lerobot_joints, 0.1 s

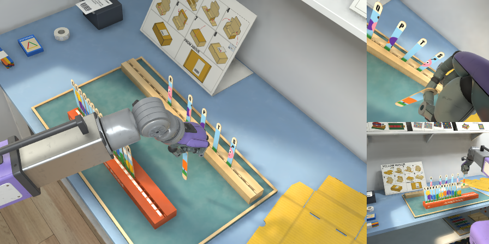R joints 3 102 143 6 -68 -12, 758 -4 186, -5 -3 -100, 99 15 -5, 0, tips 17 41 103, 20 51 102, 7 32 70, -8 29 64, -17 31 56. Torso joints 523. Base. Camera 464 -601 1101, 27 58 -77, 92 -38 4
{"j1.pos": 2.8, "j2.pos": 102.0, "j3.pos": 143.1, "j4.pos": 5.8, "j5.pos": -68.3, "j6.pos": -12.2, "grip.pos": 0, "thumb_x.pos": 17.4, "thumb_y.pos": 40.9, "thumb_z.pos": 102.9, "index_x.pos": 20.2, "index_y.pos": 51.5, "index_z.pos": 101.6, "middle_x.pos": 7.1, "middle_y.pos": 32.1, "middle_z.pos": 70.4, "ring_x.pos": -7.6, "ring_y.pos": 28.7, "ring_z.pos": 63.9, "little_x.pos": -17.0, "little_y.pos": 31.4, "little_z.pos": 56.5, "t1.pos": 523.3, "forward.pos": 0.0, "left.pos": 0.0, "turn_left.pos": 0.0}

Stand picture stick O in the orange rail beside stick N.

{"j1.pos": -0.3, "j2.pos": 102.6, "j3.pos": 95.3, "j4.pos": 3.3, "j5.pos": -68.8, "j6.pos": -8.7, "grip.pos": 0, "thumb_x.pos": 19.8, "thumb_y.pos": 56.5, "thumb_z.pos": 92.4, "index_x.pos": 23.0, "index_y.pos": 37.9, "index_z.pos": 90.5, "middle_x.pos": 7.1, "middle_y.pos": 32.1, "middle_z.pos": 70.9, "ring_x.pos": -7.8, "ring_y.pos": 28.8, "ring_z.pos": 62.6, "little_x.pos": -16.5, "little_y.pos": 31.1, "little_z.pos": 57.9, "t1.pos": 523.3, "forward.pos": 0.0, "left.pos": -0.2, "turn_left.pos": 0.0}
